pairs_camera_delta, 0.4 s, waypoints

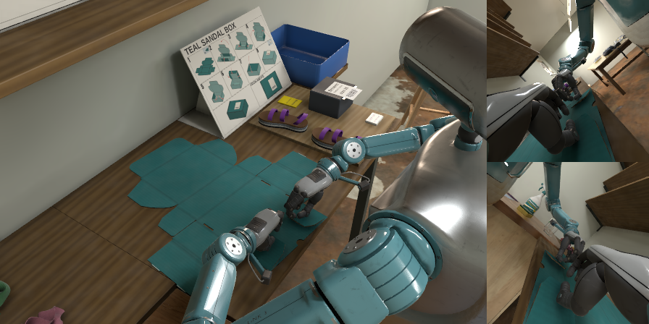R 125 141 1153, -41 87 29, -68 -8 -73, 4, tips 18 33 107, 18 61 107, 6 43 71. L 74 174 1109, 28 39 88, -44 86 -24, 4, tips 17 -33 107, 18 -61 107, 6 -44 74. Base. Camera 853, -1 -78 -62

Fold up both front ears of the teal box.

R: position x=+21 y=-46 z=-6 rotation rx=+5.7 ry=+5.7 rz=-5.0 grip=+32 thumb thumb_x=-3 thumb_y=-24 thumb_z=+0 index index_x=-2 index_y=+18 index_z=+0 middle middle_x=+0 middle_y=+0 middle_z=+3 | L: position x=-22 y=-16 z=-43 rotation rx=-7.9 ry=-3.9 rz=+2.9 grip=+32 thumb thumb_x=-2 thumb_y=+23 thumb_z=+0 index index_x=-2 index_y=-18 index_z=+0 middle middle_x=+0 middle_y=+0 middle_z=+0 | base forward=+0 left=+0 turn_left=+0.0
